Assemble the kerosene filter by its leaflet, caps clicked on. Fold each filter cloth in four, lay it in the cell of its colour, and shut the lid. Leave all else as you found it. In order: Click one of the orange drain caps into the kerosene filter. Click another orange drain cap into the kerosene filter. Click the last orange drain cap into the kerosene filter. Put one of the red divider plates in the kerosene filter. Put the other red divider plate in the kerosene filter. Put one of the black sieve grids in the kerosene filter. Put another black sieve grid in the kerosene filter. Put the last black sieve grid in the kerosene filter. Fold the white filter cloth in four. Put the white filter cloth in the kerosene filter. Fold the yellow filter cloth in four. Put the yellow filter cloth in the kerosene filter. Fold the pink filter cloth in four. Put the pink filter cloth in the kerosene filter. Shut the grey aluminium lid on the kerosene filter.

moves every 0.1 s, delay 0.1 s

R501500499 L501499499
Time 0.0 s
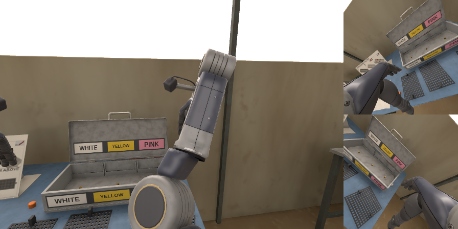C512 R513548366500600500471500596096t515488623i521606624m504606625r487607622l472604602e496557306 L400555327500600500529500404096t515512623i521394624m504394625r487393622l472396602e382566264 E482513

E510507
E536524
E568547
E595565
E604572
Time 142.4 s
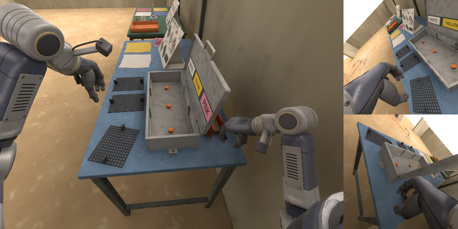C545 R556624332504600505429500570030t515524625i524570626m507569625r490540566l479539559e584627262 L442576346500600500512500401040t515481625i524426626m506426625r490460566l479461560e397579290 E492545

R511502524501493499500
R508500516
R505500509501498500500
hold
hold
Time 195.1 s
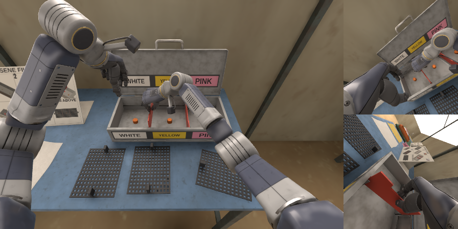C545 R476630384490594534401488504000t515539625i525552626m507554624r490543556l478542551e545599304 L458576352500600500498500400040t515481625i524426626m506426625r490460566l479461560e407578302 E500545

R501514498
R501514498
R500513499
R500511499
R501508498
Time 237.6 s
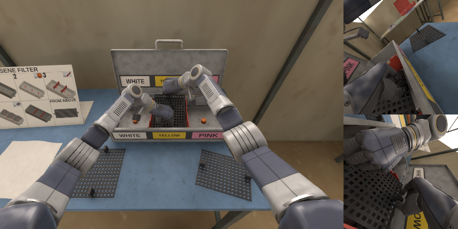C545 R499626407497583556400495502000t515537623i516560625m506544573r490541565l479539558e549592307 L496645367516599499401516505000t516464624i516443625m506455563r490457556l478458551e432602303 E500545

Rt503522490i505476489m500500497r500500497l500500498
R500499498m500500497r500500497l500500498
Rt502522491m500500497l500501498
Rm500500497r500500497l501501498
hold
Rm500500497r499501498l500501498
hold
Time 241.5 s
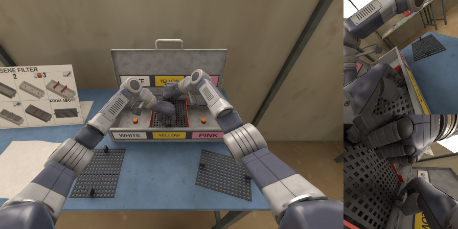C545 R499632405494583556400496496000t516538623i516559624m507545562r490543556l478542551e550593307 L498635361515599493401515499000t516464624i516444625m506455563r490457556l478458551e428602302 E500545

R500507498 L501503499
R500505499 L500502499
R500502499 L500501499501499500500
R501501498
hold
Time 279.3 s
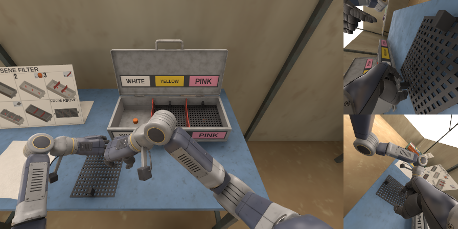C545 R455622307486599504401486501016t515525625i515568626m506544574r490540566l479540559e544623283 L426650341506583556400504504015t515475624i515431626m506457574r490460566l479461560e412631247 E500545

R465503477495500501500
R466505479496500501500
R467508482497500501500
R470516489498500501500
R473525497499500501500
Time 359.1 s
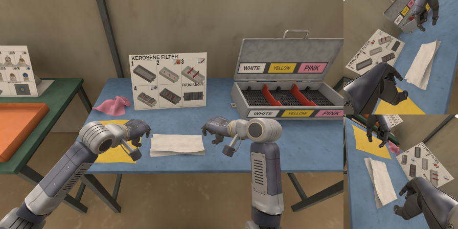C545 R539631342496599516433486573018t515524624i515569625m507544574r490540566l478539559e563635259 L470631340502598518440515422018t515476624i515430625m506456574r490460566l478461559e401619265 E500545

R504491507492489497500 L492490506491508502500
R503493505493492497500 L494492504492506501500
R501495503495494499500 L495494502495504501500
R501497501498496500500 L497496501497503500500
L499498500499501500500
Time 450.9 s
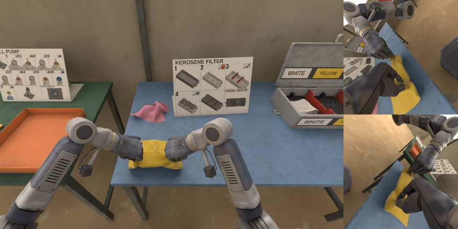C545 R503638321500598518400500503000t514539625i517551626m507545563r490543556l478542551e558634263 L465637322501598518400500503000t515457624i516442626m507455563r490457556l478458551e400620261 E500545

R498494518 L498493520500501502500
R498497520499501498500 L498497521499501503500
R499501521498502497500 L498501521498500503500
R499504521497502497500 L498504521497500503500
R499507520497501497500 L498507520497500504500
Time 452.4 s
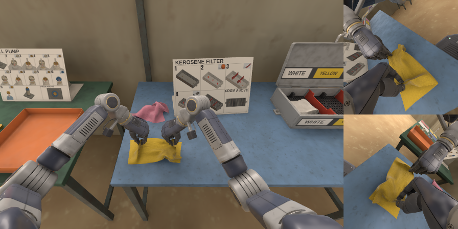C545 R502647346513599500401513506000t514538625i517551626m507545563r490543556l478542551e555621286 L464647348487599501401487505000t514457624i516442626m507455563r490457556l478458551e406606288 E500545

hold
hold
hold
R502499500500500499500 L498499501
R501497500500500497500 L498498501500500500500
R500494500500500495500 L498496501500500499500
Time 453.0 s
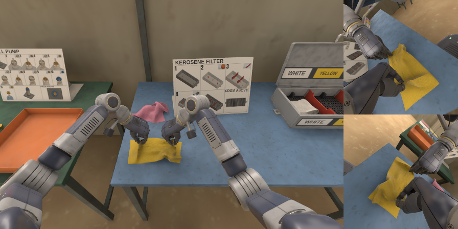C545 R502648347514599500401514506000t514538625i517551626m507545563r490543556l478542551e555621286 L464647349487599501401487505000t514457624i516442626m507455563r490457556l478458551e406606288 E500545

R500492501500500493500 L498494501500500498500
R499490502499500491500 L498492501500500497500e498494503
R498488502499500490500 L498491502499500497500
R498489503500500489500 L498492504500500497500
R499492503500500488500 L499492505500500496500
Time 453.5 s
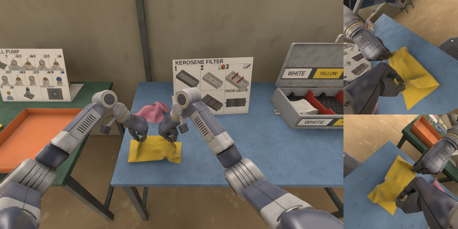C545 R501643348528596499404528505000t514538625i517551626m507545563r490543556l478542551e553616292 L464644349492600500400492505000t514457624i516442626m507455563r490457556l478458551e405605288 E500545

R500494504500500488500 L499493505500500496500
R500495505499500489500 L499494505500500497500
R500496505499500491500 L499495506500500497500
R501498503500500492500 L499496505
R501499502500500494500 L499497503500500499500
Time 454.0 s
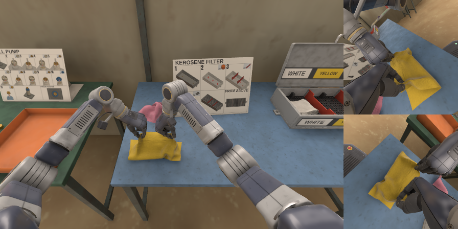C545 R500640350546589497411546505000t514538625i517551626m507545563r490543556l478542551e547608298 L464641352499600500400499505000t514457624i516442626m507455563r490457556l478458551e406604289 E500545

R502499501500500497500 L499498502500500499500
R502499500
R502499499500500499500
hold
hold
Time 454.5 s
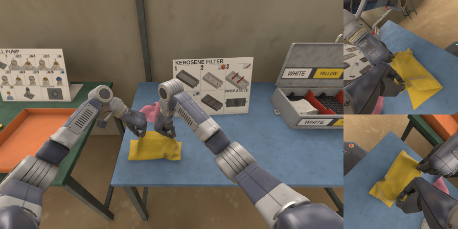C545 R500639351549587498413550504000t514538625i517551626m507545563r490543556l478542551e545606300 L464641353500600500400500505000t514457624i516442626m507455563r490457556l478458551e406603290 E500545

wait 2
R502500499 L499501499
R501501498 L498503498
R500502497 L498506497
R499502496 L498509497
R498502496500500500500 L497512498500500502500
R497503496500500501500 L497515498
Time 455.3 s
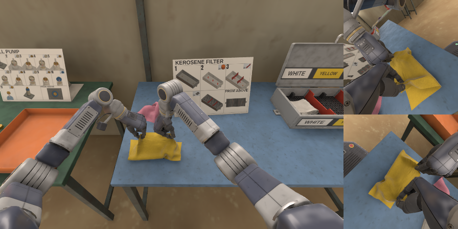C545 R500640350550587497413550505000t514538625i517551626m507545563r490543556l478542551e545607299 L464643352500600500400500505000t515457624i516442626m507455563r490457556l478458551e406605289 E500545

R497503497500500502500 L498514499500500502500
R498502499500500502500 L498512500
L499508500501500502500
R500500499500500501500 L499505500
hold
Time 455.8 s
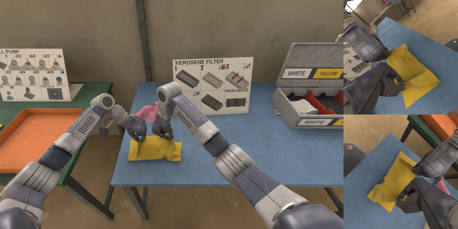C545 R498641349547588498412547505000t514538625i517551626m507545563r490543556l478542551e545608298 L463650352498600500400498506000t515457624i516442626m507455563r490457556l478458551e407607288 E500545

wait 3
Lt503478490i504523490m500501501r500500501
Lt502494496i502510495m500501505r500501502l501501503
Lt500512500i499494499m500501508r500501505l501503505
Lt500518500i498488500m500501509r500502505l500502504
Lt500520501i498488501
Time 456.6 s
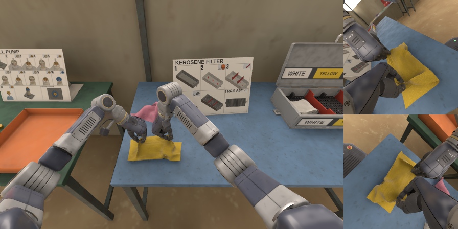C545 R497642349547588498412547505000t514538625i517551626m507545563r490543556l478542551e545608298 L463650352497600500400497506000t515459623i516441625m507456567r490458559l479460554e407607287 E500545

L500500499t500511500i499493500r500500502l500500502
L501500499t500503500i500498500m499500502r500500502
Lr500500502
Lm500500501r500500502l501500502
Lr500500502
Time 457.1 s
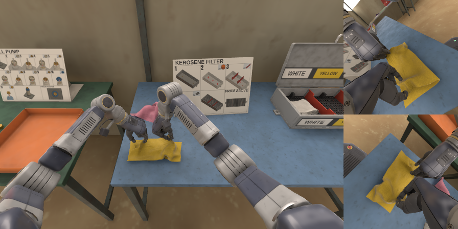C545 R498642349547588498412547505000t514538625i517551625m507545563r490543556l478542551e545608298 L462651352497600500400497505017t515476624i515430625m506457574r490459563l478461557e407607287 E500545

hold
Lr500501501l500500501
L500498499r500501501
L500495499
L500490499
L499485498500499500500
L496481496500499499500
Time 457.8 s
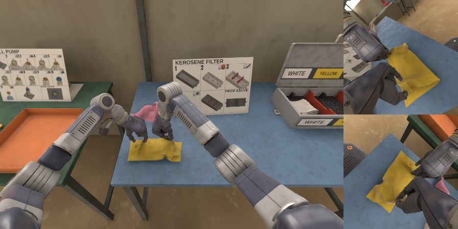C545 R498642349547588498412547505000t514538625i517551625m507545563r490543556l478542551e545608298 L462649352497600500400497505017t515476624i515430625m506457574r490460566l479461560e407607288 E500545

L492477494500499497500e490494498
L488475493500499495500
L484476492499499495500
L485478492500499495500
L488482492500499496500
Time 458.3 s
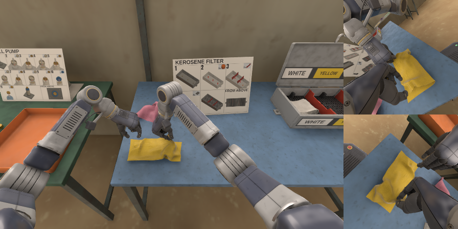C545 R498641349547588498412547505000t514538625i517551625m507545563r490543556l478542551e545608298 L457637349503600500400503503017t515476624i515430625m506457575r490460566l479461560e402604285 E500545

L491487494500499497500
L495491496500499498500
L498495498
hold
hold
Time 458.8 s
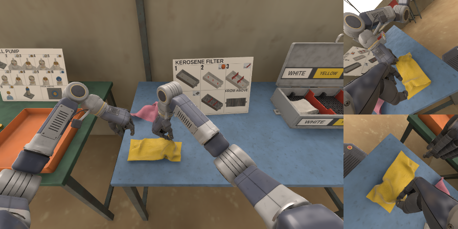C545 R498641349547588498412547505000t514538625i517551625m507545563r490543556l478542551e545608299 L452630347508600500400508502017t515476624i515430625m506457575r490460566l479461560e399604282 E500545

hold
L501499498
hold
R500500499500500499500
R500501499
R500502499500500497500
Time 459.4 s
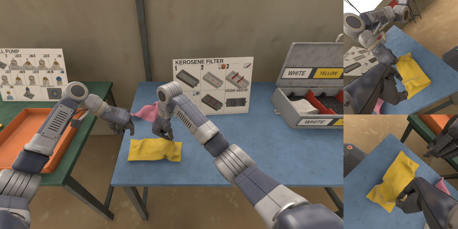C545 R497641349547588497412547505000t514538625i517551625m507545563r490543556l478542551e545607299 L452630347508600500400508502017t515476624i515430625m506457575r490460566l479461560e399604282 E500545

R499503500500500496500
R498504500500500495500
R497505500500500493500
R494507500500500493500
R493508500500500494500
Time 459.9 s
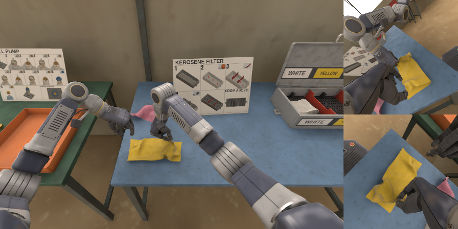C545 R496643350555584497417555504000t514538625i517551626m507545563r490543556l478542551e541605300 L452630347508600500400508502017t515476624i515430625m506457575r490460566l479461560e399604282 E500545

R493508500501500496500
R492507499501500497500
R494505499
R497503499
R499501499500500500500
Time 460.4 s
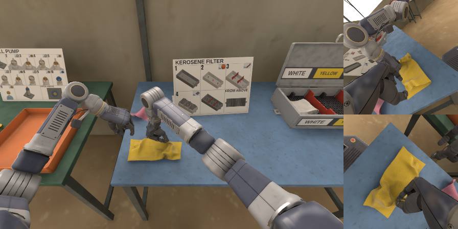C545 R492647350561579497421561504000t514538625i517551626m507545563r490543556l478542551e536602300 L452630347508600500400508502017t515476624i515430625m506457575r490460566l479461560e399604282 E500545

hold
hold
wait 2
R502499499
hold
hold
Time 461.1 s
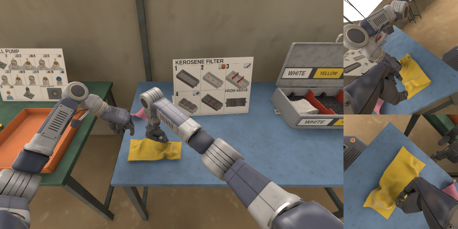C545 R492648350561579497421562504000t514538625i517551626m507545563r490543556l478542551e535602300 L452630347508600500400508502017t515476624i515430625m506457575r490460566l479461560e399604282 E500545

hold
R502499499500500501500
R504499499500500502500
R506498499500500504500
R508497500500500506500
R511497500500500507500
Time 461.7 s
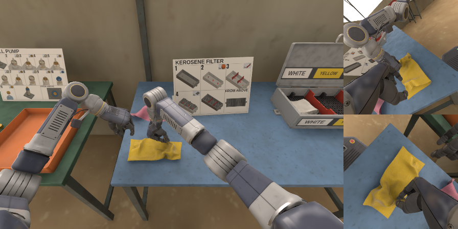C545 R494647350558581497419558504000t514538625i517551626m507545563r490543556l478542551e537604300 L452630347508600500400508502017t515476624i515430625m506457575r490460566l479461560e399604282 E500545

R512497500501500509500
R513497499501500510500e520510496
R514497500500500510500
R515499500500500509500
R515502499500500510500
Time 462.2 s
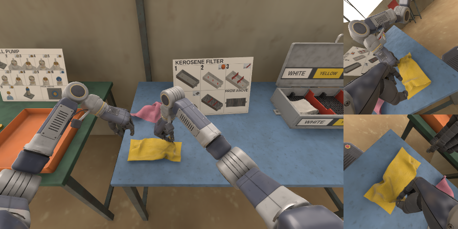C545 R499647351543590498410543505000t514538625i517551625m507545563r490543556l478542551e547609297 L452630347508600500400508502017t515476624i515430625m506457575r490460566l479461560e399604282 E500545

R514503499500500510500
R512504499500500509500
R509506498500500508500
R507506497500500506500
R505504498501500504500t504528488
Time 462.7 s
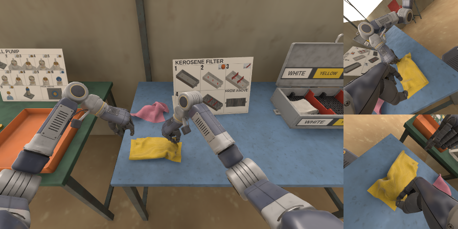C545 R505650350527596498404527505000t514538625i517551625m507545563r490543556l478542551e554616292 L452630347508600500400508502017t515476624i515430625m506457575r490460566l479461560e399604282 E500545

R502503498500500503500
hold
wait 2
Rt504524490i505476489m500500501l500499500
Rt502510496i501492496m500499505r500498504l501498503
Rt501493499i499512500m500501507r500497508l501498506
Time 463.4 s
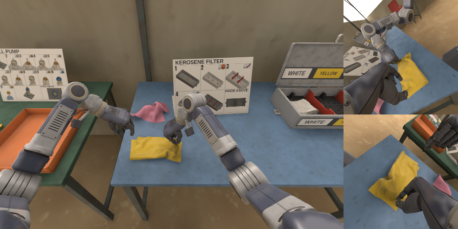C545 R505651350524597498403524505000t514538625i517551625m507545563r490543556l478542551e555618290 L452630347508600500400508502017t515476624i515430625m506457575r490460566l479461560e399604282 E500545

Rt501487500i498521501m500499509r500499506l501498507
Rt501485500i498520500m500499507r500500503
Rt500491501i499510500r500500502
Rt500497500r500500502l500500502
Ri500499500r500500502
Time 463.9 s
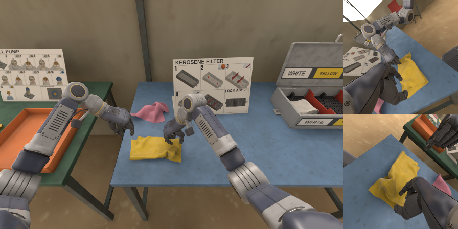C545 R505651350524597498403524505018t515524624i515571625m507544574r490541564l479539558e555618290 L452630347508600500400508502017t515476624i515430625m506457575r490460566l479461560e399604282 E500545

Rt500501500r500500502
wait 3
R501498499
R501495499
R502490498501500501500
R504485498501500502500
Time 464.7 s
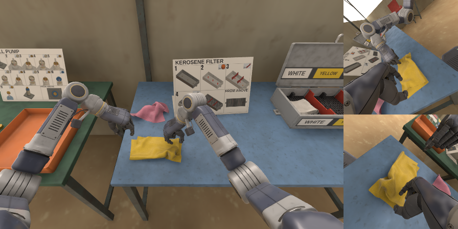C545 R505649350524597498403524505017t515524625i515570625m507544574r490541566l478539560e555617290 L452630347508600500400508502017t515476624i515430625m506457575r490460566l479461560e399604282 E500545

R507480497500499504500
R512476495500499506500
R516476493500499508500
R519477491500499510500
R519479491500499510500
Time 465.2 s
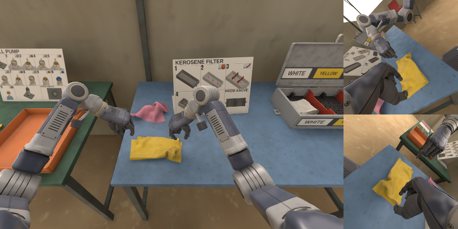C545 R510639348515599500401515504017t515524625i515570625m507544574r490541566l478539560e559618289 L452630347508600500400508502017t515476624i515430625m506457575r490460566l479461560e399604282 E500545

R516483493500499509500
R512487495500499507500
R508492496499499504500
R504495497
hold
